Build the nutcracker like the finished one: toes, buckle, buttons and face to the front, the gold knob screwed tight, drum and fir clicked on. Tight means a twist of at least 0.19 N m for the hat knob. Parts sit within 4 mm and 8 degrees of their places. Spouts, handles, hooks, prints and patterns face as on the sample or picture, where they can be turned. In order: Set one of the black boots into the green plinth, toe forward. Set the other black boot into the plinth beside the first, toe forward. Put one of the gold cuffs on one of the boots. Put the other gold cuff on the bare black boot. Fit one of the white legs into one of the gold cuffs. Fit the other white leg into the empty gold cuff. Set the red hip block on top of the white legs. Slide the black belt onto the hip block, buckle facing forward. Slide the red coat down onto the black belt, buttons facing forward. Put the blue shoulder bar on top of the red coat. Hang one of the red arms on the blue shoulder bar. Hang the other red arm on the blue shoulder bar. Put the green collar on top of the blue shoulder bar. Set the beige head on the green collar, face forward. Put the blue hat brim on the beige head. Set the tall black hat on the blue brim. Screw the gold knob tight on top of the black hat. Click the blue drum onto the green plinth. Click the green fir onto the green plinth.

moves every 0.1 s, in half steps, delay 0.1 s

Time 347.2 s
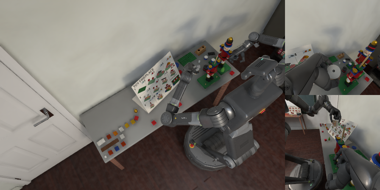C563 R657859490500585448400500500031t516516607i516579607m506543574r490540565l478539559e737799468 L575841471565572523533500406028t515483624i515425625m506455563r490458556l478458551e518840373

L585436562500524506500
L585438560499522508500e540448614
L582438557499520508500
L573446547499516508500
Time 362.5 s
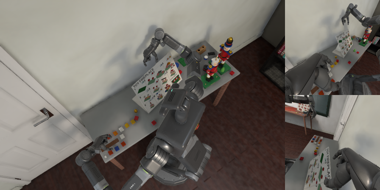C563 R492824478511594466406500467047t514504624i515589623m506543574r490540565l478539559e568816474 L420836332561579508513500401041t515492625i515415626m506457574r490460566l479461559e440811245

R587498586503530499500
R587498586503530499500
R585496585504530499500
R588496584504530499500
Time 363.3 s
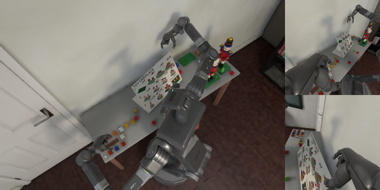C563 R526823512497595469400499508047t514504624i515589623m506543574r490540565l478539559e591805469 L421836332561579508513500401041t515492625i515415626m506457574r490460566l479461559e440811245

R598514547512534496500
R596536530510538495500
R587560516506542496500
R566582511499542497500
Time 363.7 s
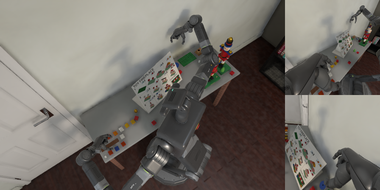C563 R544826523491597476405499531047t514504624i515589623m506543574r490540565l478539559e594815465 L421836332561579508513500401041t515492625i515415626m506457574r490460566l479461559e440811245

R547594511493542502500
R528602518490538505500
R519612525487534508500
R510616533487528508500
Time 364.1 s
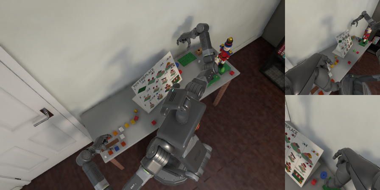C563 R555843526484596476417499556047t514504624i515589623m506543574r490540565l478539559e595829457 L421836332561579508513500401041t515492625i515415626m506457574r490460566l479461559e440811245

R503616537489524507500
R496616537494522506500
R492616531496522505500
R488618523499522502500
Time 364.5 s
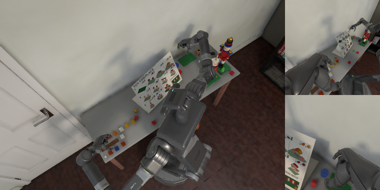C563 R556866532474593473428500569047t514504624i515589623m506543574r490540565l478539559e591836455 L421836332561579508513500401041t515492625i515415626m506457574r490460566l479461559e440811245

R483616520502522501500
R482616515503524499500
R480612510503526497500
R481600506504524495500
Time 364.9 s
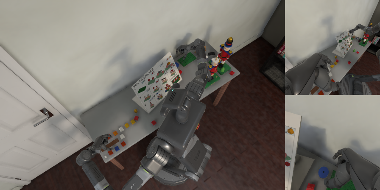C563 R553889537469592476439500579047t514504624i515589623m506543574r490540565l478539559e585842454 L421836332561579508513500401041t515492625i515415626m506457574r490460566l479461559e440811245

R484580505504520495500
R489552503503512497500
R494524500
hold
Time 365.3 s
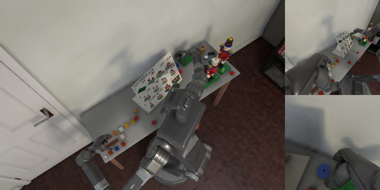C563 R550906538468593482450500587047t514504624i515589623m506543574r490540565l478539559e579848451 L421836332561579508513500401041t515492625i515415626m506457574r490460566l479461559e440811245

hold
hold
hold
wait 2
R489532496500502500500
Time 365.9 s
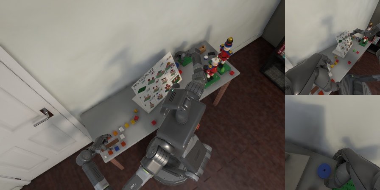C563 R550907538468593482451500587047t514504624i515589623m506543574r490540565l478539559e579848451 L421836332561579508513500401041t515492625i515415626m506457574r490460566l479461559e440811245

R482562492
R477572488
R482554490t500501498i500497496
R487536494501500498500t500505492i500495492
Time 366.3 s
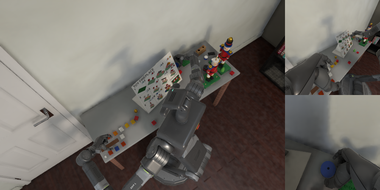C563 R547918537468593482451500587047t514504624i515589623m506543574r490540565l478539559e575849452 L421836332561579508513500401041t515492625i515415626m506457574r490460566l479461559e440811245

R493524496
R495514496t500505493i500496493
R497510497t500506491i501496492
Rt500507492i501495493
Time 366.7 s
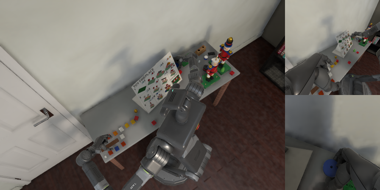C563 R546922536469593482451500587039t516509615i515582614m506543574r490540565l478539559e572849453 L421836332561579508513500401041t515492625i515415626m506457574r490460566l479461559e440811245

Rt500506493i501496495
Rt500502501i500498502
Rt499504503i500494502m500500498r500500498l501500498
Rt499506503i500492502m500500497r500500497
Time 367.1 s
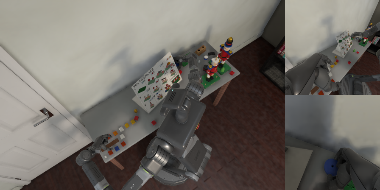C563 R546922536469593483452500587034t516513610i516580610m506543574r490540565l478539559e571849453 L421836332561579508513500401041t515492625i515415626m506457574r490460566l479461559e440811245

Rt500504501i500496501m500500497l501500497
Rm500500497r500500497
R501490498498498499500m500500497l500500498
R503468497497496501500m500500497r500501498l500501498
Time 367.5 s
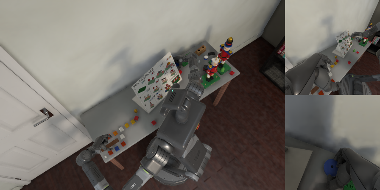C563 R546922536469593483452499587033t515513612i515579611m506543570r490540562l479539556e571849453 L421836332561579508513500401041t515492625i515415626m506457574r490460566l479461559e440811245

R509438492497490501500i501495499
R520412485499482504500t501505499m500501498r500501498
R527398477497474503500i501494498m500501498l500501498
R531392470496468505500t500506499i500493498m500501498r499501498
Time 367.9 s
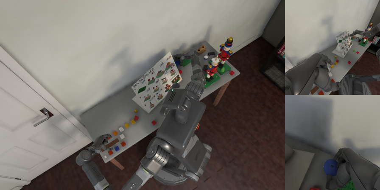C563 R548910534469593480444500583033t516514612i516579612m506544567r490541560l479540555e577850450 L421836332561579508513500401041t515492625i515415626m506457574r490460566l479461559e440811245

R530394459496464505500t500507499i501492498m500500497r499501498l500501498
R529398451496460505500m500500497r500501498
R521404437495460503500i501492498r500501498l500500498
R511412428495462503500
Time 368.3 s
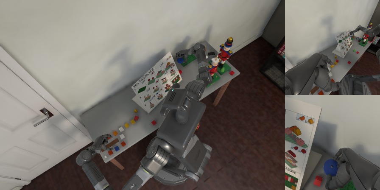C563 R554890526473592471426500567033t516514612i515579612m506544564r490542558l478542552e587846449 L421836332561579508513500401041t515492625i515415626m506457574r490460566l479461559e440811245

R497422413497464501500e545500466
R483432404497468501500
R471444398500470500500
R461454396500472500500
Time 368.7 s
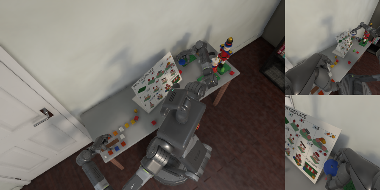C563 R554875509480591465413500549033t516514612i515579612m506544563r490543557l478541551e596845443 L421836332561579508513500401041t515492625i515415626m506457574r490460566l479461559e440811245

R450464397500472500500
R441470398500472500500
R432480401502470501500
R425490408502470501500e515502480
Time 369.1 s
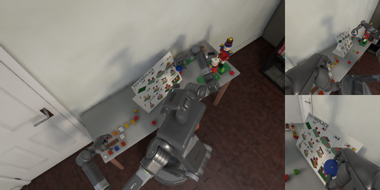C563 R545868489488592463405500532033t516514612i515579612m506544563r490543557l478541551e599850435 L421836332561579508513500401041t515492625i515415626m506457574r490460566l479461559e440811245

R420502410500470500500e515496488
R417510413500472500500
R413516419502472501500
R410520422502472501500
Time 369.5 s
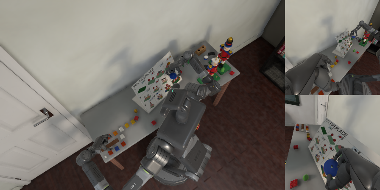C563 R530869471496593463401501513033t516514612i515579612m506544563r490543557l478541551e600850431 L421836332561579508513500401041t515492625i515415626m506457574r490460566l479461559e440811245

R409516425501472503500
R409510425501474503500
R419502433502478501500
R430494443502480501500
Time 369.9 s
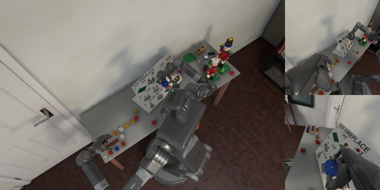C563 R513872456503593464400500494033t516514612i515579612m506544563r490543557l478541551e594853434 L421836332561579508513500401041t515492625i515415626m506457574r490460566l479461559e440811245

R452492461499486502500
R477494482499494502500
hold
hold
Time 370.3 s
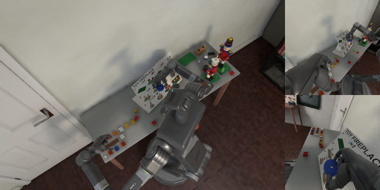C563 R505871449505594465401500486033t516514612i515579612m506544563r490543557l478541551e589854437 L421836332561579508513500401041t515492625i515415626m506457574r490460566l479461559e440811245

hold
hold
hold
R497500503
hold
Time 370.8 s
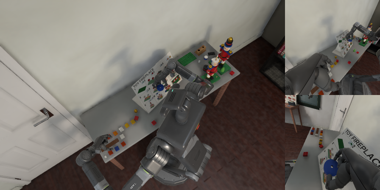C563 R505871449505594465401500486033t516514612i515579612m506544563r490543557l478541551e589855437 L421836332561579508513500401041t515492625i515415626m506457574r490460566l479461559e440811245

hold
hold
hold
B495496495
B487490487
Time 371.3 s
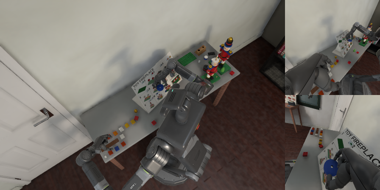C563 R505871449505593465401500486033t516514612i515579612m506544563r490543557l478541551e589855437 L421836332561579508513500401041t515492625i515415626m506457574r490460566l479461559e440811245

B477483477
B468477469
Rt499507500i501492497m500501499r500500499 B460471461
B453466455
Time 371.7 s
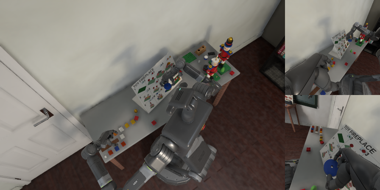C563 R524871452503593465400500493033t516514612i515579612m506544563r490543557l478541551e604854434 L432836340562579503506500400041t515492625i515415626m506457574r490460566l479461559e444811250

B448462449
B444460445
B443460445
B443460445
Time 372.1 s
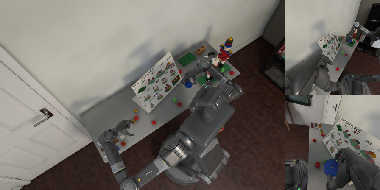C563 R567872452497593464400500508034t515513612i515579611m506545563r490543556l478541551e641855424 L459836356561579494491500400041t515492625i515415626m506457574r490460566l479461559e457811265

B446462447
B450464450
B455468456
B462472462
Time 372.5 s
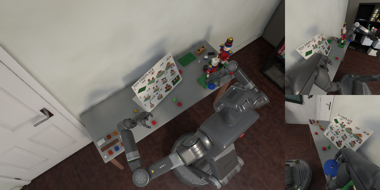C563 R610871446492593465403500523034t515513612i515579611m506545563r490543556l478541551e679855407 L489835367560579485476500403041t515492625i515415626m506457574r490460566l479461559e473811277

B470478470
B479484479
B488491489
B498495494
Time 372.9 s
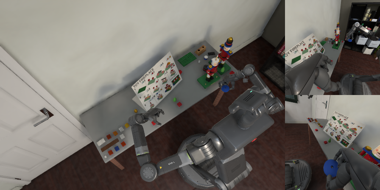C563 R631871440489593466405499530034t515513612i515579611m506545563r490543556l478541551e700855394 L505835371558579481468500405041t515492625i515415626m506457574r490460566l479461559e483811284

B506490489
B514480478
B520468466
B525458456
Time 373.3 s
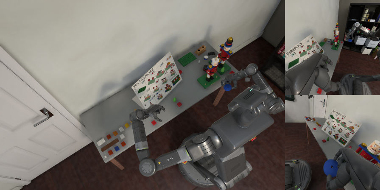C563 R637871444488594467406500534034t515513612i515579611m506545563r490543556l478541551e704855395 L507836379558579479465501406041t515492625i515415626m506457574r490460566l479461559e484811292

B528450448
Rt501508499l500501500 B532444441
B534442438
B534441437
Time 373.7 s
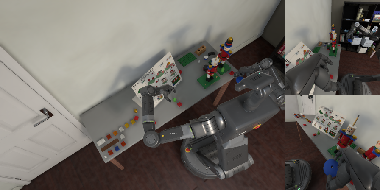C563 R666871460483593469412500548034t515513612i515579611m506545563r490543556l478542551e722854399 L528836416553579470451500413041t515492625i515415626m506457574r490460566l479461559e489811329

B532443440
B530448444
B527455451
B523462459
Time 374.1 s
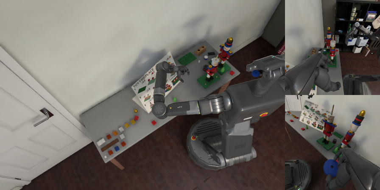C563 R698872472478593472422500562034t516513612i515579611m506545563r490543556l478542551e744855402 L555836453548579461437500423041t515492625i515415626m506457574r490460566l479461559e502811373

B516472471
B510483482
hold
hold
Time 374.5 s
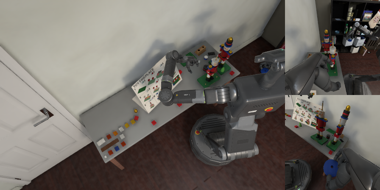C563 R714872475475593474427500568034t516513612i515579611m506545563r490543556l478542551e756855402 L570836467544579457431500428041t515492625i515415626m506457574r490460566l479461559e513811396

hold
hold
hold
hold
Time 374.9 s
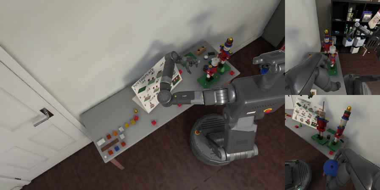C563 R712871474476594474427500568034t516513612i515579611m506545563r490543556l478542551e756855402 L568836465545579458431500428041t515492625i515415626m506457574r490460566l479461559e513811396

hold
hold
hold
R465478510500502500500
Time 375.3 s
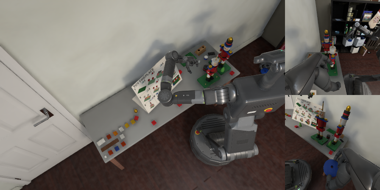C563 R713871475476593474427500568034t516513612i515579611m506545563r490543556l478542551e756855402 L569836466545579458431500428041t515492625i515415626m506457574r490460566l479461559e513811396

R432458520500504500500
R406442528499508502500
R400440528499508502500e474510578
R396438529499510502500e464512589
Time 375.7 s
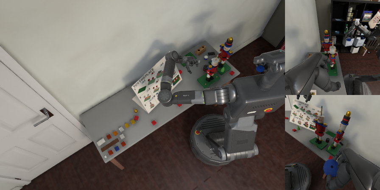C563 R700864478475593474429500571034t516513612i515579611m506545563r490543556l478542551e755855410 L568836466545579458431500428041t515492625i515415626m506457574r490460566l479461559e513811396

R396438527500510500500e458508596
R396440527499510502500e448504599
R394440526499510502500e437500599
R396442529501510503500e429496599
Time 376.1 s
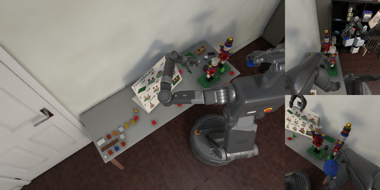C563 R679852483473593476434500575034t516513612i515579611m506545563r490543556l478542551e747857428 L568836466545579458431500428041t515492625i515415626m506457574r490460566l479461559e513811396

R396444527501510503500e422490596
R396446529499512502500e419482593
R394446528500512500500e431464593
R394448528502512501500e429458586
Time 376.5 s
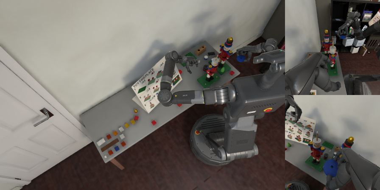C563 R658841489471593477439500580034t516513612i515579611m506545563r490543556l478542551e732855447 L568836466545579458431500428041t515492625i515415626m506457574r490460566l479461559e513811396

R395450530502512501500
R398454529501514503500
R405458527501512503500e423458554
R419468522501512503500e449454546
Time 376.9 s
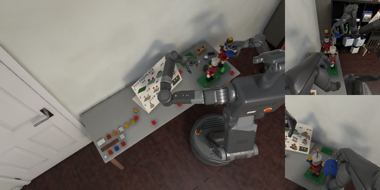C563 R637832495469593481446500584034t516513612i515579611m506545563r490543556l478542551e716847463 L568836466545579458431500428041t515492625i515415626m506457574r490460566l479461559e513811396

R438476515e472454539
R468486508499506502500e487472521
hold
hold
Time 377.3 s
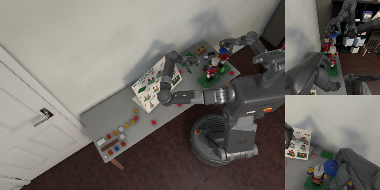C563 R625828498468593482450500587034t516513612i515579611m506545563r490543556l478542551e708839471 L568836466545579458431500428041t515492625i515415626m506457574r490460566l479461559e513811396

R503498497502500501500
hold
hold
hold
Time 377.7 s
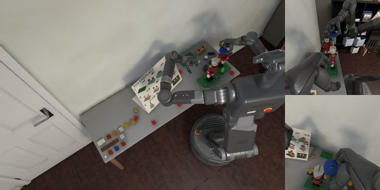C563 R625828498468593483451499587034t516513612i515579611m506545563r490543556l478542551e708839470 L568836466545579458431500428041t515492625i515415626m506457574r490460566l479461559e513811396

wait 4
R505498497
R506498496
hold
hold
hold
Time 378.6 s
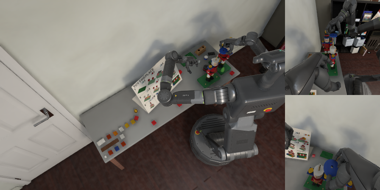C563 R626828498468593483451499587034t516513612i515579611m506545563r490543556l478542551e709839470 L568836466545579458431500428041t515492625i515415626m506457574r490460566l479461559e513811396

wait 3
R483496488503500497500e494484511
R465496478509500492500e489468522
R455498470511500491500e485458527
R460500474511500491500e487460525
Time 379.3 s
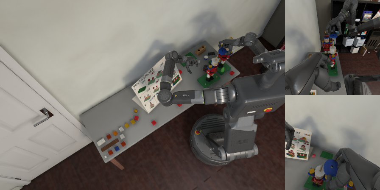C563 R623828496470594485451498587034t516513612i515579611m506545563r490543556l478542551e708836472 L568836466545579458431500428041t515492625i515415626m506457574r490460566l479461559e513811396

R471502480508500494500e490468518
R482506485506498496500e494478513
R492510491e502486507
R499512496500500500500e507490504
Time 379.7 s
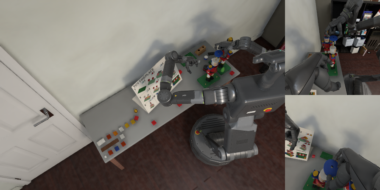C563 R616829492474596490450495587034t516513612i515579611m506545563r490543556l478542551e706830476 L568836466545579458431500428041t515492625i515415626m506457574r490460566l479461559e513811396

R503510499
R503510499
R503510499
R503508499
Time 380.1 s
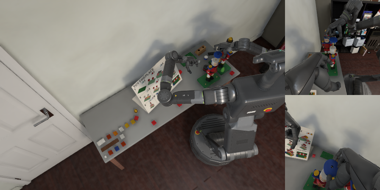C563 R615831492474596490450495587034t516513612i515579611m506545563r490543556l478542551e707829476 L568836466545579458431500428041t515492625i515415626m506457574r490460566l479461559e513811396

hold
hold
hold
R501502496
R499508496
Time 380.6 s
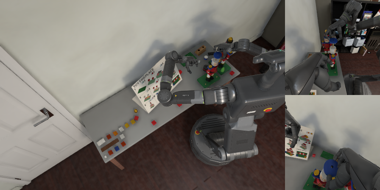C563 R615833492474596490450496587034t516513612i515579611m506545563r490543556l478542551e708830476 L568836466545579458431500428041t515492625i515415626m506457574r490460566l479461559e513811396

R499512496
R501512496
R503510499
R503504499
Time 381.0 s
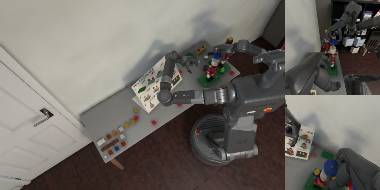C563 R615835491474596490450495587034t516513612i515579611m506545563r490543556l478542551e708831475 L568836466545579458431500428041t515492625i515415626m506457574r490460566l479461559e513811396

hold
hold
R504502499496500507500
R506510500492500512500
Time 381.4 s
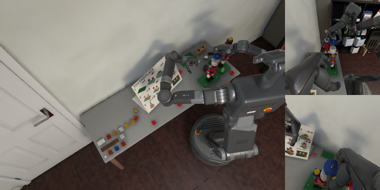C563 R615836492474596490450495587034t516513612i515579611m506545563r490543556l478542551e708831475 L568836466545579458431500428041t515492625i515415626m506457574r490460566l479461559e513811396

R508518501491500514500
R506526500494500513500
R504538499
R503548499499500504500
